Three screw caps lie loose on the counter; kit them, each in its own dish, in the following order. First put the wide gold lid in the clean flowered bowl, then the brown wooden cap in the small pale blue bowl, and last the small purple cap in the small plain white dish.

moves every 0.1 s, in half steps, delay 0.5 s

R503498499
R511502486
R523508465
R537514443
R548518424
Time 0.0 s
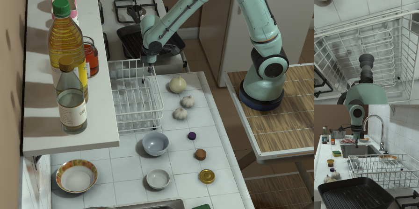C544 R503792600500600500517500401040e569676590

R555522412
R559524407
R559524407
R559524407
R559524407
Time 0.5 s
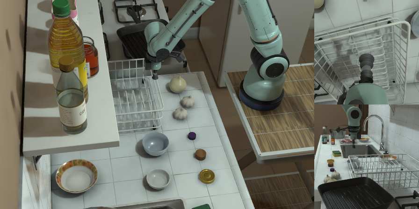C544 R510796589500600500517500401040e572675586

R559524407
R559524407
R557524409
R557524409
R557524409
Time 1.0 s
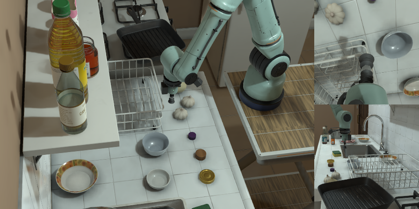C544 R527804560500600500517500401040e576675574

R557526409
R556528410
R553536415
R549544422
R538546441
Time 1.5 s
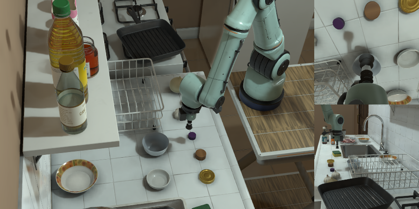C544 R543811535500600500517500401040e581678558

R523544465
R511530486
R505512496
hold
hold
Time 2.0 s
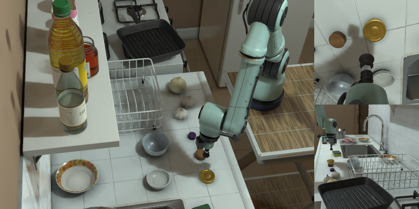C544 R555821516500600500517500401040e585686540

hold
hold
R503496502
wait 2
R502502501
R502526501
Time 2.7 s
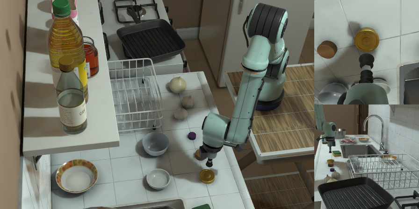C544 R556825513500600500517500401040e585689535

R500550500
R500560500
R500556500500500500460
R502544501
R502530501
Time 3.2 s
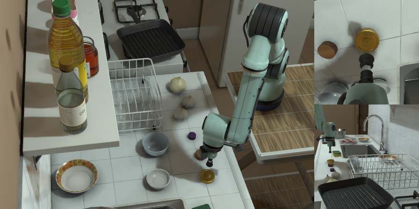C544 R556828514500600500517500401040e584691534

R502514501
R502502501
hold
hold
R502476501
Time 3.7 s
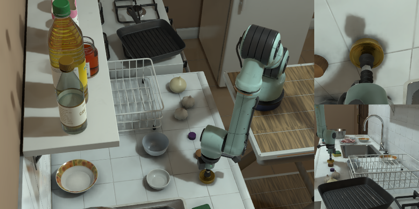C544 R556842513500600500517500401000e580702524

R500448500
R487422499
R468412499
R438428498
R410454495
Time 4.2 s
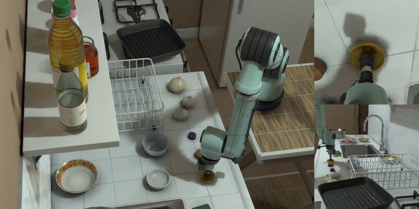C544 R556838513500600500517500401000e580700525

R396478494
R392494493e433522518
R390498492
R389498494499500502500
R392498493
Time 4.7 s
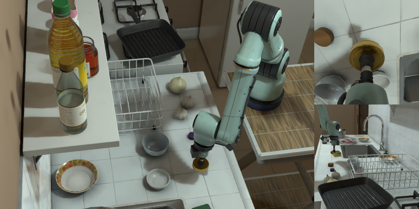C544 R543821512500600500517500401000e578689539

R392500493
R392500493
R389498494
R389498494
R392498493
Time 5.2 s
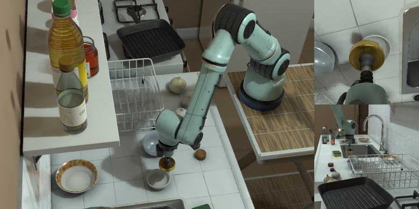C544 R509821510500600500517500401000e560697543

R392498493
R392498493
R392500493
R393500492
R396502494
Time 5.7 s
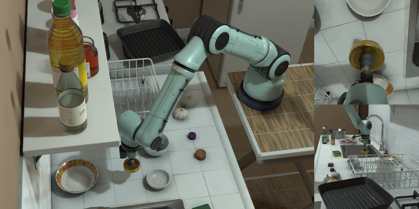C544 R479821508500600500517500401000e543711545

R404506493
R424510494
R448510497
R474504501
R493500500
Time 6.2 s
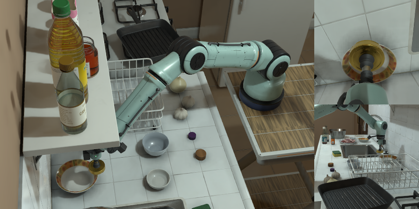C544 R452821506501600500517500401000e529734546

hold
hold
hold
hold
R502498497
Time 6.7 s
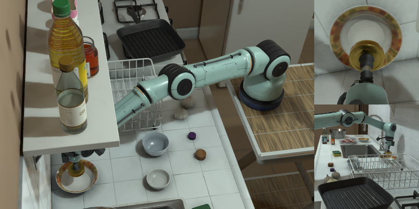C544 R439824506500600500517500401000e524755544

hold
R503498499
R502496501
hold
R502502501
R501520503
R500540504
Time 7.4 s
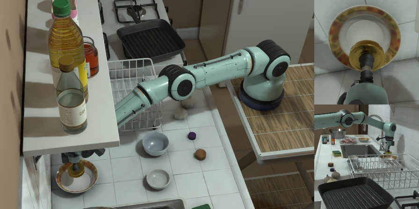C544 R440824505500600500517500401000e524755544

R500550504
R500548504
R501540503
R502532501
R500522500
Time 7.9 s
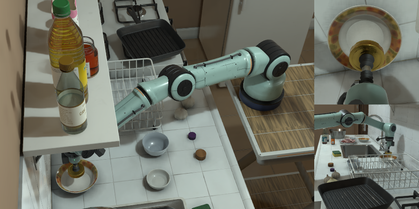C544 R440827505500600500517500401000e523758543

R502514501500500500530
R503504499
hold
hold
R502498501
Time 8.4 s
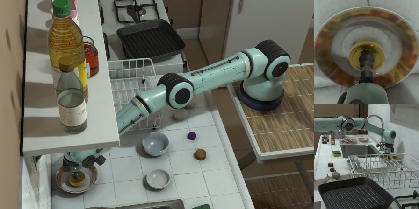C544 R439839506500600500517500401000e523767543

hold
hold
hold
hold
hold
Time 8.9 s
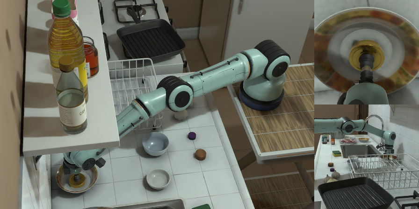C544 R439840506500600500517500401040e523767543

R502498504
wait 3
R503474499
R506448501
R526428507
R552426515
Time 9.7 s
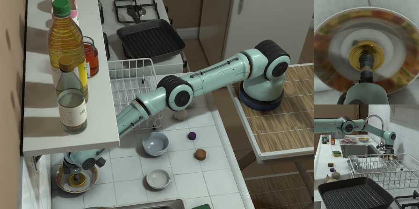C544 R439840506500600500517500401040e523767543

R578444521
R596472527e539368521
R605490531
R607496532
R608498530
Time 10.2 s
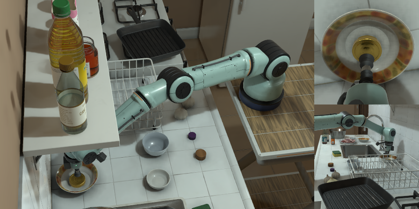C544 R445827508500600500517500401040e525745546

R606500529
R606500529
R605498531
R605498531
R606498529
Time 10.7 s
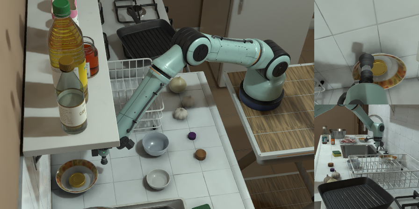C544 R469824515499600500517500401040e538715549

R606498529
R604498530
R604498530
R605498528
R606498529
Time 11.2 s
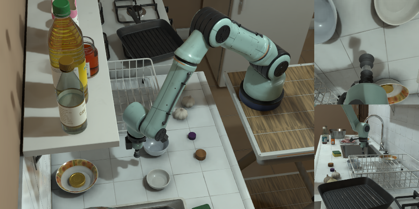C544 R498824523500600500517500401040e552699549

R605498528
R598498527
R591498527
R574498521
R552498515
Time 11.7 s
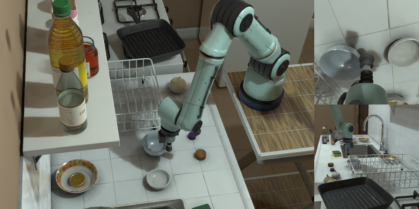C544 R526824531500600500517500401040e567690548

R527500509
hold
hold
hold
hold
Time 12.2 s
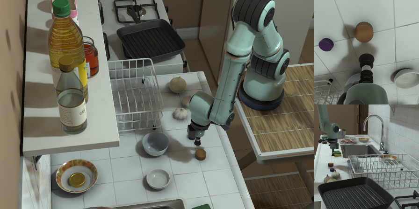C544 R551824538500600500517500401040e578685546

R503524499
R503552499
R501558498
R502552501500500500460
R502542501
